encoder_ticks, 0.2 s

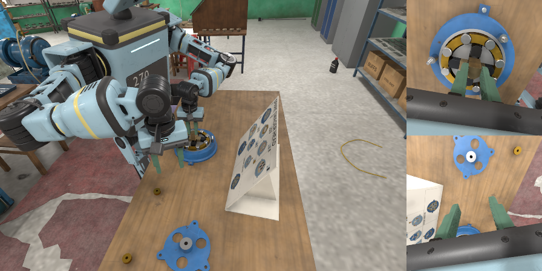R joints 100 60 -81 95 -88 100 79, 462 -378 315, 0 0 -100, -70 -71 0, 50. L joints 74 13 -91 113 65 -93 29, 287 -7 116, 0 0 -100, -94 -34 0, 21. Torso joints 515. Base. Camera 773 -692 745, -42 67 -62, 87 49 -6
3185,2733,1124,3127,1046,3189,2950,50,2887,2200,1013,3332,2793,986,2378,21,515,0,0,2048

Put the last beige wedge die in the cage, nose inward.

3185,2733,1124,3127,1046,3189,2950,50,2884,2199,1009,3330,2787,987,2381,1,515,0,0,2048
